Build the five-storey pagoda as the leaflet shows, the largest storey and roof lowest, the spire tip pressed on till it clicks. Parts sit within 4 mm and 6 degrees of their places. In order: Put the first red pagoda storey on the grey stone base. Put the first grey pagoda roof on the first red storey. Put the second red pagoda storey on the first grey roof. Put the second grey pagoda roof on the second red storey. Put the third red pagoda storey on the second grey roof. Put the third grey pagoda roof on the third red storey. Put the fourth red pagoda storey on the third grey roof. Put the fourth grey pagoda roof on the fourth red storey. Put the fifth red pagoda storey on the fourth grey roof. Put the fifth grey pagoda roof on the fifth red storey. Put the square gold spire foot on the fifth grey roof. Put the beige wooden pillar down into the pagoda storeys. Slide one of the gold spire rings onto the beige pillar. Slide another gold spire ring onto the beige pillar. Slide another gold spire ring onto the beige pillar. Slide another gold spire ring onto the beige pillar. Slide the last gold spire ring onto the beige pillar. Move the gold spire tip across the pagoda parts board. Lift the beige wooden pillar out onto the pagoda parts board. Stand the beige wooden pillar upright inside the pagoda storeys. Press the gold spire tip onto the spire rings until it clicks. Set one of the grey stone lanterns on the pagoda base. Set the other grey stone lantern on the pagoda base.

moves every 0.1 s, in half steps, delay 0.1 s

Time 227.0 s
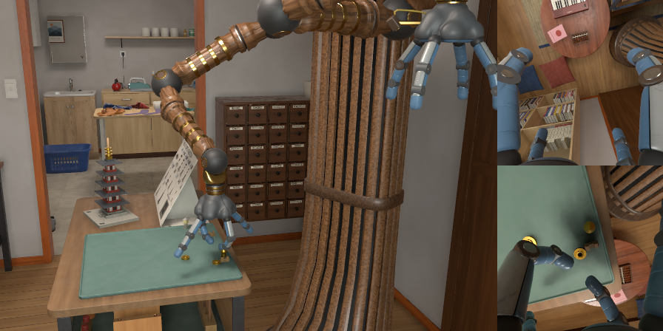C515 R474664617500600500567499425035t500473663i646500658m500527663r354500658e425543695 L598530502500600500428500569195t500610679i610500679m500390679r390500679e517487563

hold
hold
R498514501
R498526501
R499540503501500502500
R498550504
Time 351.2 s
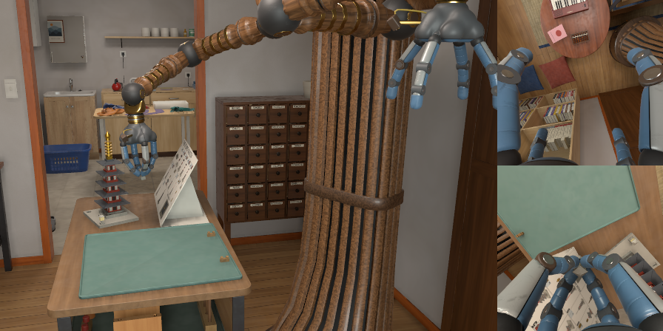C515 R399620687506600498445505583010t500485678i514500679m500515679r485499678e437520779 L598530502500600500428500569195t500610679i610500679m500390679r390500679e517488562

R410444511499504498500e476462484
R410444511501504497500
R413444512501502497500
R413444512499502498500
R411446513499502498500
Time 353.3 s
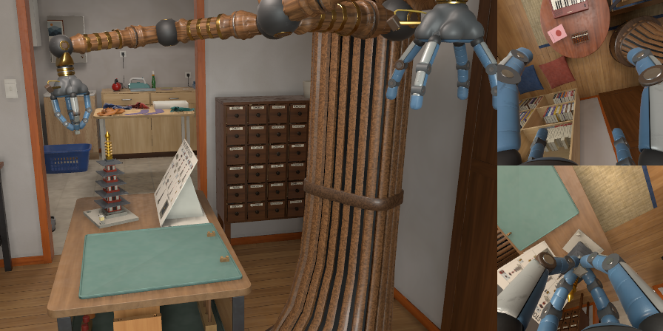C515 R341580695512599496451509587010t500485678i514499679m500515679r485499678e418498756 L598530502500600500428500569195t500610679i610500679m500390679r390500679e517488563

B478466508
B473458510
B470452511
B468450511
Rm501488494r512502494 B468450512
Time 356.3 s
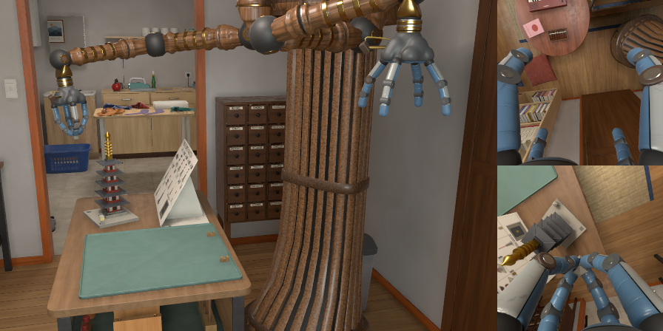C515 R325595734512599497444509582010t500485678i514499679m500515679r485500679e396512801 L598544564500600500422500563195t500610679i610500679m500390679r390500679e511501618

R496542500e501534506 L496538500e507538493
R496544500e500538504 L496542500e507540493
R497544499e500540504 L497542499e506542491
R497536499t500506497i489501494m500487493r512501493e501534506 L497534499e508536490
R496520498e500516504 L497518499e506518491
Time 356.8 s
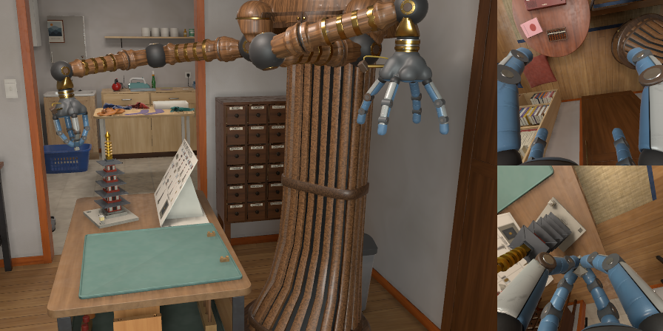C515 R325606735512599497444509582010t500485678i514499679m500515679r485500679e396524801 L598555564500600500422500563195t500610679i610500679m500390679r390500679e511513618

hold
hold
hold
hold
R496508500 L494502499
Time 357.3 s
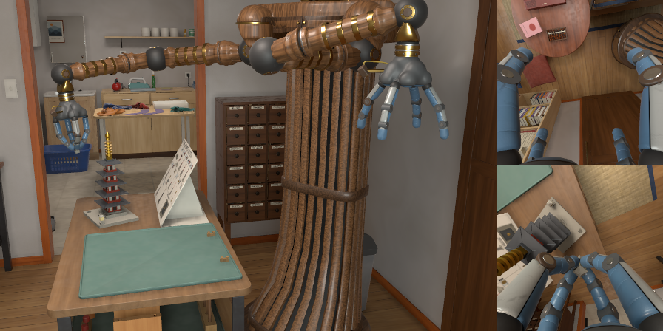C515 R325608734512599497444509582010t500485678i515500679m500515679r485499679e396526801 L598557564500600500422500563195t500610679i610500679m500390679r390500679e512515618

R497518499
R499534498
R502556499
R502576499
R503592498499500498500e502540492
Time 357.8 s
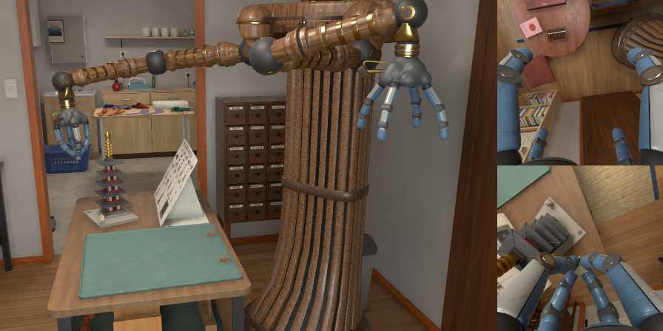C515 R326616734512599497444509582010t500485678i515500679m500515679r485499679e397530800 L598557564500600500422500563195t500610679i610500679m500390679r390500679e511515618

R505604497e501544487
R506608499e507550489
R506608499500502500500e507552484
R508606497e508552483
R508600497500500500500e511552484
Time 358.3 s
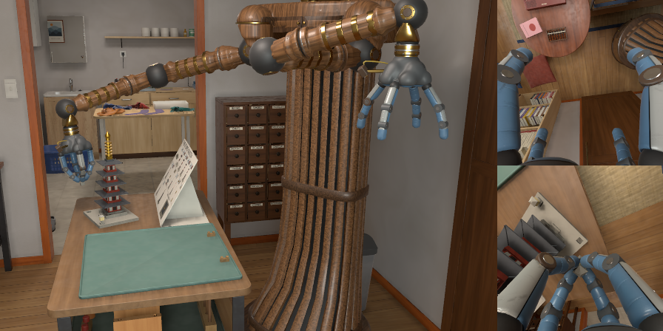C515 R329644734514599496445511583010t500485678i515500679m500515679r485499679e398544795 L598557564500600500422500563195t500610679i610500679m500390679r390500679e511515618

R508588497e509542485
R510578496e509534487
R508562497
R504548500
R502534499
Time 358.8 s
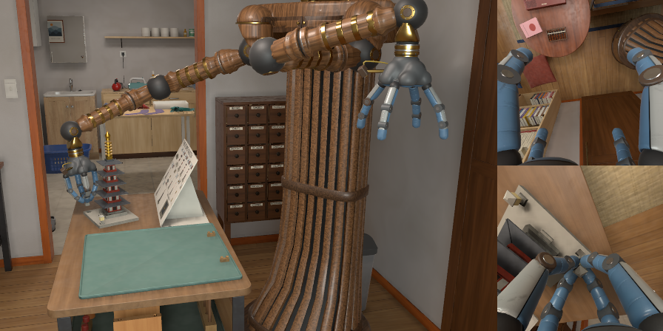C515 R332665733514599496444511582010t500485678i515500679m500515679r485499679e401556789 L598557564500600500422500563195t500610679i610500679m500390679r390500679e511515618

R501522497
R499514498
hold
R497504499
hold
R497506499
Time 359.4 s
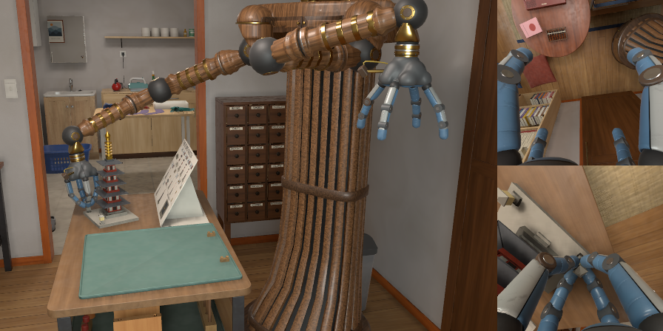C515 R333668733514599496444511582010t500485678i515500679m500515679r485499679e402559788 L598557564500600500422500563195t500610679i610500679m500390679r390500679e511515618

R497514499
R497522499502500499500
R496522500
R496516500
R496510500
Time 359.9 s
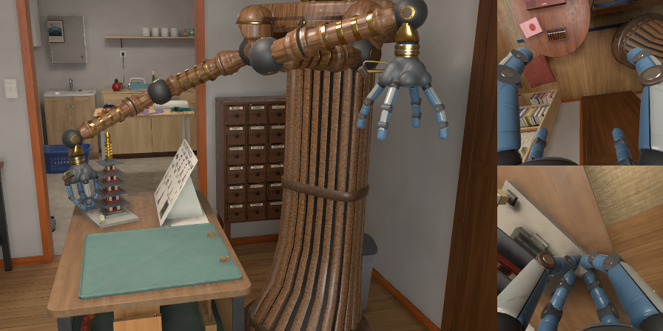C515 R333672733514599497444510582010t500485678i515500679m500515679r485499679e402560786 L598557564500600500422500563195t500610679i610500679m500390679r390500679e511515618

hold
hold
hold
hold
R496506500
R494508501
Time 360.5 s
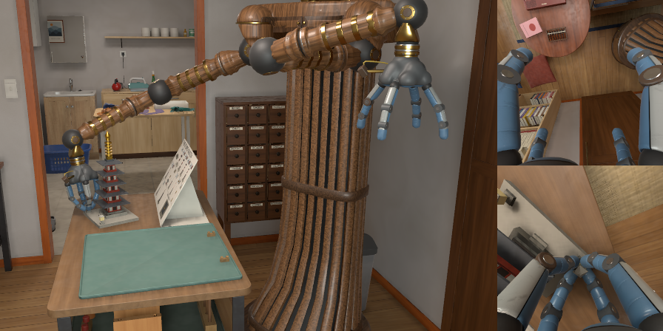C515 R333672733514599497444510583010t500485678i515500679m500515679r485499679e402561785 L598557564500600500422500563195t500610679i610500679m500390679r390500679e511515618

hold
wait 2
Rt500503498i494501497m501494496r506501497
Rt500500501i499500500m500499500r501500500
Rt500499500i501500500m500501500r499500500
Rt500499500i502500500m500502500r499500500
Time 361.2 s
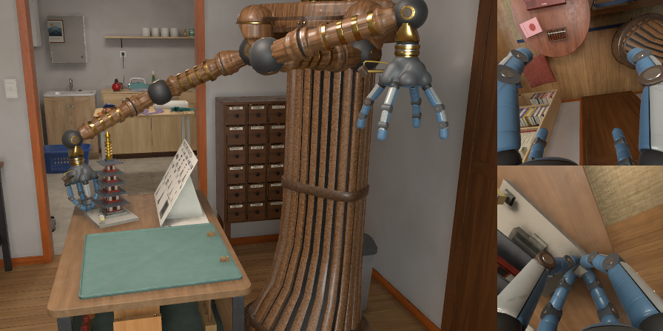C515 R332672733514599497445510583011t500484679i515499679m500515679r484499679e402561785 L598557564500600500422500563195t500610679i610500679m500390679r390500679e511515618

Rt500498499i502500499m500502499r498500499
Rt500498500i503500500m500503500r497500500
Rt500491500i509501500m500509500r491501500
Rt500489500i511501500m500511500r490501500
R497504499499500498500t500492500
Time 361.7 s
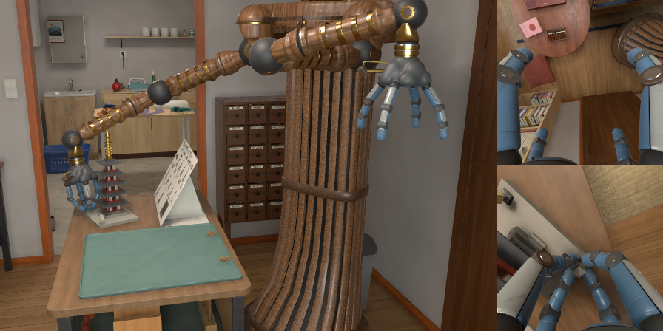C515 R332672733514599497445510583020t500479679i520499679m500519679r480499679e402561785 L598557564500600500422500563195t500610679i610500679m500390679r390500679e511515618

Rt500497500
hold
hold
R497498499
R497488499
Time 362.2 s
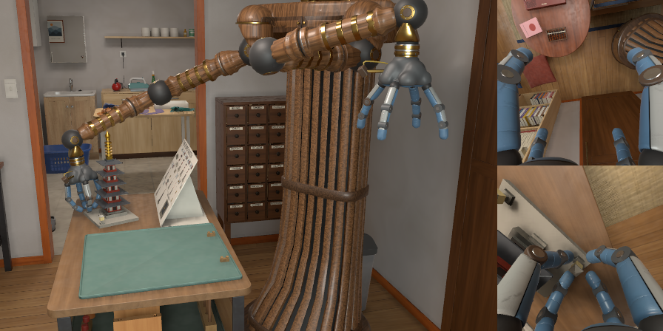C515 R332672733515599497445511583037t500472679i528500679m500528679r472500679e402561785 L598557564500600500422500563195t500610679i610500679m500390679r390500679e511515618

R494472501
R487458506e490464525
R475450516
R457450529
R448450542
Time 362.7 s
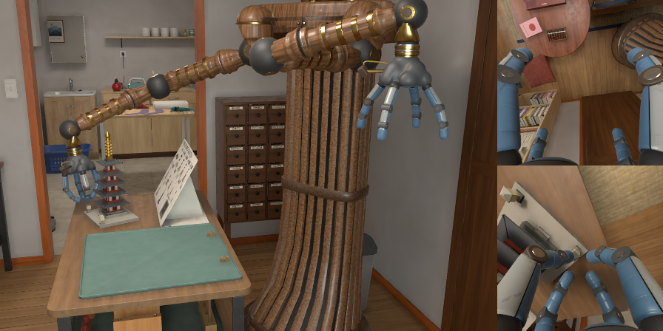C515 R329661736514599497444511582037t500472679i528500679m500528679r472500679e400555789 L598557564500600500422500563195t500610679i610500679m500390679r390500679e511516618

R447448555
R456448561
R467452563
R476456563e498464539
R482464554
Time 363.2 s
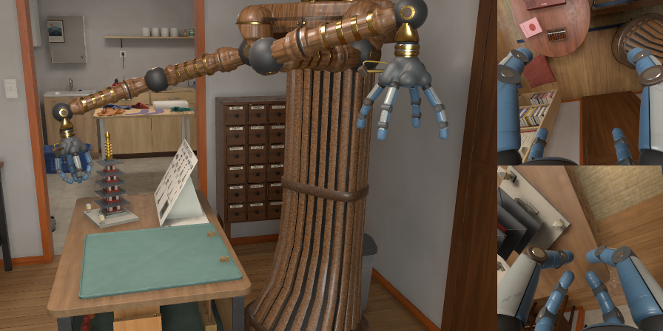C515 R318646752514599496445511582037t500472679i528500679m500528679r472500679e398548792 L598557564500600500422500563195t500610679i610500679m500390679r390500679e511515618

R484470543
R489478535
R488484526
R490492518
R494498509
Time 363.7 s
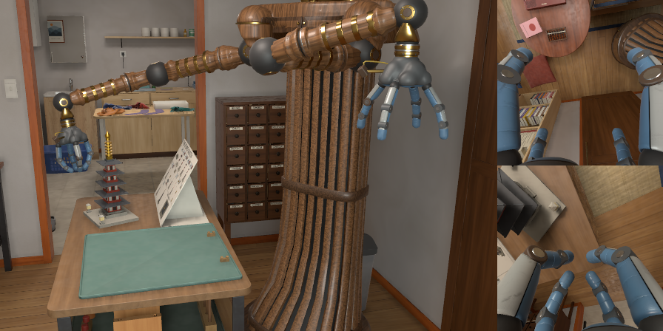C515 R315638762514599496444511582037t500472679i528500679m500528679r472500679e398543798 L598557564500600500422500563195t500610679i610500679m500390679r390500679e512516618

R495502503
hold
hold
hold
hold
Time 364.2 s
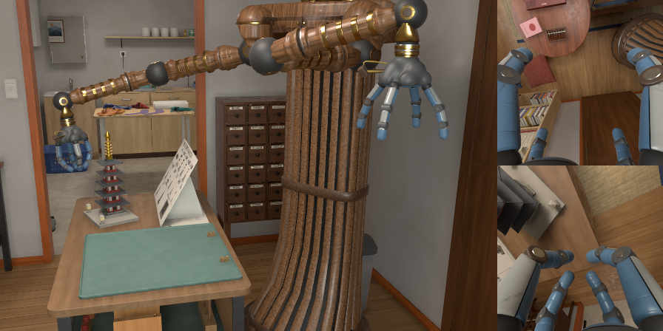C515 R315637763515599497445511583037t500472679i528500679m500528679r472500679e398542798 L598557564500600500422500563195t500610679i610500679m500390679r390500679e512516618

hold
hold
hold
hold
